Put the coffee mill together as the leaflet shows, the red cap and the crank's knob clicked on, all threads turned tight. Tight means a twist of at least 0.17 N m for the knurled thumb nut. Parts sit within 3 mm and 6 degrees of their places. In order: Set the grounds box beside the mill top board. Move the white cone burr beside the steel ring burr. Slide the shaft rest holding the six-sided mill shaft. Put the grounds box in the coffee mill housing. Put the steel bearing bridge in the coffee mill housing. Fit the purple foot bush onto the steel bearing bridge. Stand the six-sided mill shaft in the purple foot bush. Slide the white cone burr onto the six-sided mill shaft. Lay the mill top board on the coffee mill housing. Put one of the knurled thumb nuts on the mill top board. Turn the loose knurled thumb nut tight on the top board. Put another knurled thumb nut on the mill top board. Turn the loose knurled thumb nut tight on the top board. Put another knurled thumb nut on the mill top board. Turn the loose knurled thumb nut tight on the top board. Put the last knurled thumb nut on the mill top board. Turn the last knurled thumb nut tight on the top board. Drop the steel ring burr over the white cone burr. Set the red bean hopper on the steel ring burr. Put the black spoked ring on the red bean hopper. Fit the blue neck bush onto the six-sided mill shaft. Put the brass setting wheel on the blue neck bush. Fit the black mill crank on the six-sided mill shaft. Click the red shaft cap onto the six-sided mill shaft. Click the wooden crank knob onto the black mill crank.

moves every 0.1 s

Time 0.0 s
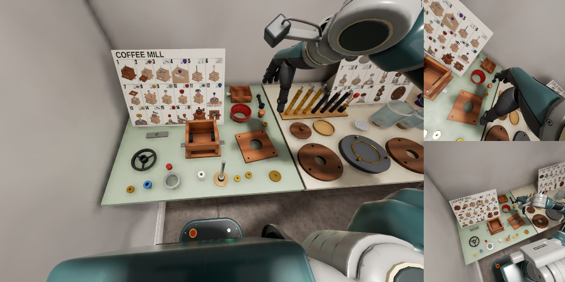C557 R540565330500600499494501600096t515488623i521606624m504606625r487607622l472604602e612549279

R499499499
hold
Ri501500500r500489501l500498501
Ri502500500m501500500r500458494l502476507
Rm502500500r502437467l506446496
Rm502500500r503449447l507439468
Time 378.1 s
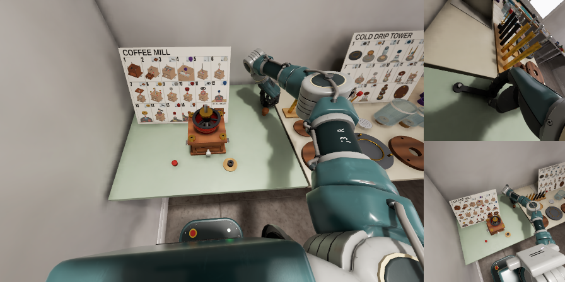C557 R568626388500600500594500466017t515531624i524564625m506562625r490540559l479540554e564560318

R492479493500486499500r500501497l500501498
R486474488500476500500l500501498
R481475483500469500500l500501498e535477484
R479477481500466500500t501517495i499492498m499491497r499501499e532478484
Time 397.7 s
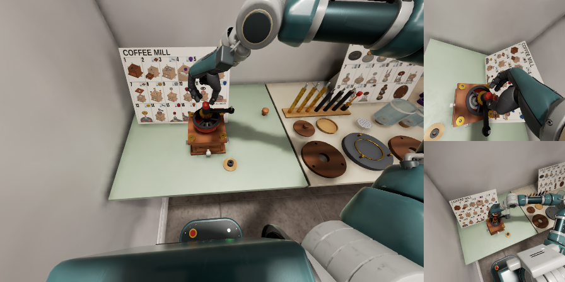C557 R494573333500600498411501545027t515526624i524567625m506568625r490541563l478540557e592523296

Rt500503500i500499500m500498500l501499503
Rt500508500i500493500m500492500r500500502
Rt500510500i500490500m500489500r500500501
Rt501506499i499498500m500498499l501500500
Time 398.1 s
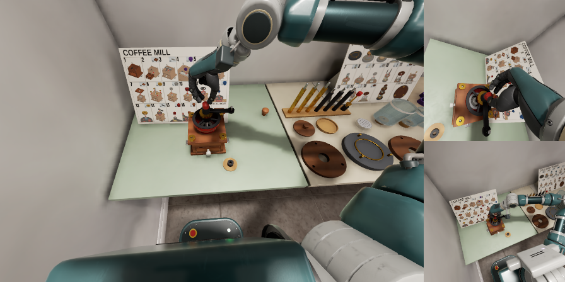C557 R494573333500600498411501545011t515534624i524560625m506559625r490540566l479539560e592523296

Rt503522492i498491497m500490496r500500498l500501498
Rt500502500i500497500m500498500r500501500l500501500
Rt501512496i499493498m500493498r500500499l500500499
Rt499490504i501504502m500503503r500500501l500499501
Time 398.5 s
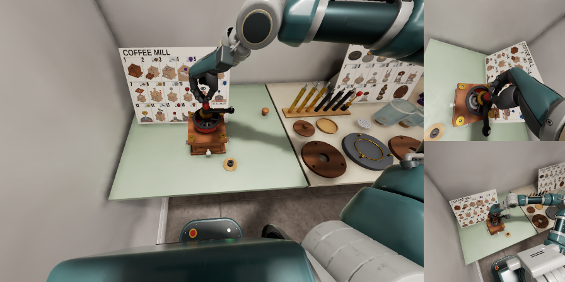C557 R494573333500600498411501545000t516543622i523556624m506555624r490541565l479540559e592523296

Rt500498501i500501501m500500501
Rt500505498i499497499m500497499r500500497l501500497
R499500499t499497501i500499500m500501500r500500501l501500500
R499504498m500502501r500500501l500500501
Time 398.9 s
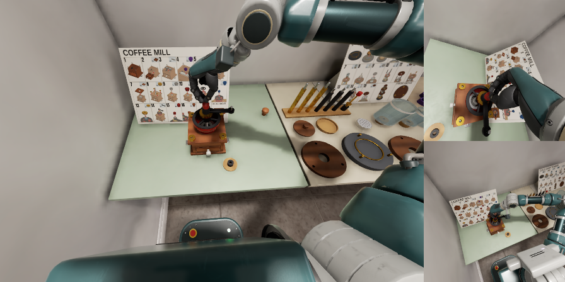C557 R494573333500600498411501545000t516543622i523555624m506554624r490540564l479539557e592523296

R500507498l500500502
R500509498t500497501e501501499
R500510499501500499500
R500513498m500499500
